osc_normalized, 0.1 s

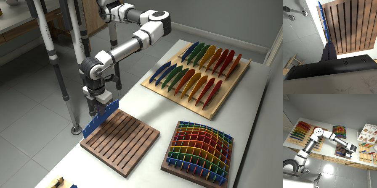R 510 -454 946, 0 0 -100, 100 -7 0, 1. Base. Camera 965 -888 1631, -37 62 -69, 85 52 1

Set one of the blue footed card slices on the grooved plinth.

[0.000, -0.003, -0.018, 0.000, 0.000, 0.000, 0.99, 0.000, 0.000, 0.000]
